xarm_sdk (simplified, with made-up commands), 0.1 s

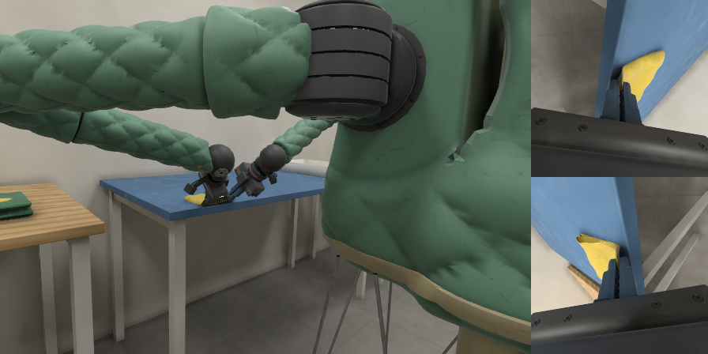R 656 -52 824, 68 25 -68, -71 1 -71, 3. L 655 40 824, 67 -31 -68, 71 0 70, 3. Base. Camera -145 581 1040, 70 -70 -14, -70 -71 4
right.set_servo_cartesian([656.0, -51.6, 823.8, -134.1, 10.7, -79.8])
right.set_gripper_position(25)
left.set_servo_cartesian([655.0, 39.9, 824.3, 133.8, 12.6, 76.9])
left.set_gripper_position(27)
base.move(0.0, 0.0, 0.0)

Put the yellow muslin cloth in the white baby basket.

right.set_servo_cartesian([661.7, -52.2, 836.5, -135.2, 10.5, -80.0])
right.set_gripper_position(0)
left.set_servo_cartesian([660.7, 39.4, 836.9, 134.6, 12.5, 77.0])
left.set_gripper_position(0)
base.move(0.1, 0.0, 0.0)
